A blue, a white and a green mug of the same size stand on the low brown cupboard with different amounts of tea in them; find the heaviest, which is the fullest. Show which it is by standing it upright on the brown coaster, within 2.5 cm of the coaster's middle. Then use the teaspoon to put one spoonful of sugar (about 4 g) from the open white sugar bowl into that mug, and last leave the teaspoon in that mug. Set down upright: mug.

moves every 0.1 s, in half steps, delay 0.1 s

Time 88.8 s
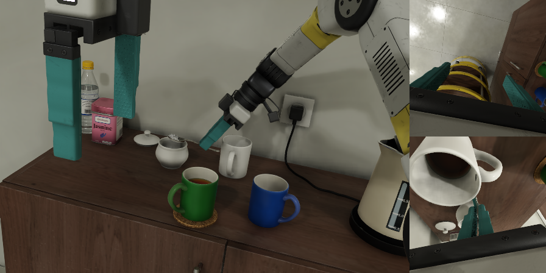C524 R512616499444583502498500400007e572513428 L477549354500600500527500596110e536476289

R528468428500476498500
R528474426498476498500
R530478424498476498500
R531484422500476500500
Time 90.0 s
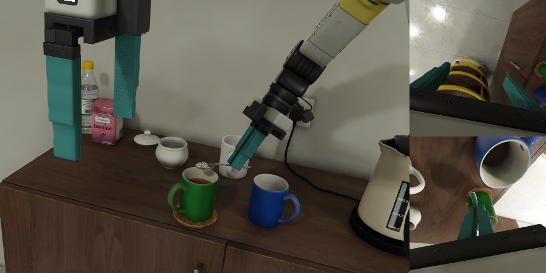C524 R528609459455587480540500408007e580492410 L477549354500600500527500596110e536476289

R501494496513498469500
R499492496515500467500
R500490498517500467500
R497486496517500467500
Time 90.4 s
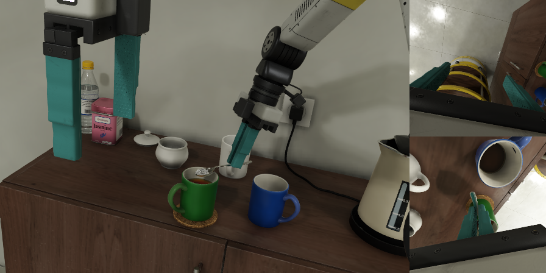C524 R528608459476597489541499409007e574488404 L477549354500600500527500596110e536476289

R493484495516500465500
R491484493516500465500
R491484493514500465500
R493482493514500465500
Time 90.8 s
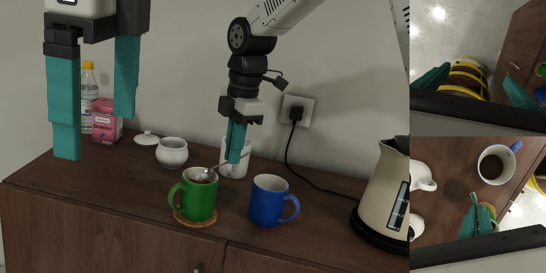C524 R526605458502600501541500409007e565486397 L477549354500600500527500596110e536476289

R491482493516500465500
R488486492517500467500
R486490490515500467500e444520491
R486492492515500467500e442524496
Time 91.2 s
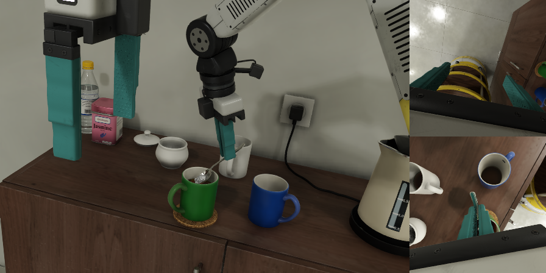C524 R524602457527595512541500409007e553487392 L477549354500600500527500596110e536476289

R486494490513500469500
R488498490510500476500
R488504492509500480500
R488516492508500485500
